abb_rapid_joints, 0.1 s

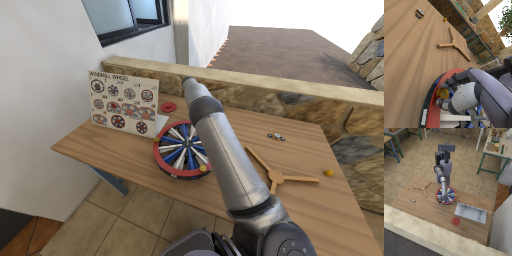R joints 114 2 -23 45 1 -104 148, 524 -295 90, 1 0 -100, -97 -26 -1, 18, tips 11 23 104, 19 54 105, 5 53 105, -9 36 46. Torso joints 685. Base. Head -26 46. Camera 125 -37 539, 63 -30 -72, -43 -90 0
MoveAbsJ [114.4,1.6,-22.9,44.6,1.3,-103.6,147.9], vmax, fine, tool0;
g_MoveTo 17.6;
Set_thumb [10.9,23.4,104.2];
Set_index [19.3,53.8,105.2];
Set_middle [5.4,53.4,104.9];
Set_ring [-9.1,36.0,46.3];
Set_torso [685.1];
Set_base [0.0,0.0,0.0];
Set_head [-25.7,45.7];

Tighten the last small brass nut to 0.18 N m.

MoveAbsJ [114.1,2.1,-23.0,43.9,1.5,-104.2,148.1], vmax, fine, tool0;
g_MoveTo 2.1;
Set_thumb [14.3,33.8,101.7];
Set_index [18.6,48.6,103.6];
Set_middle [5.1,49.2,103.3];
Set_ring [-8.6,35.6,46.7];
Set_head [-25.6,45.7];
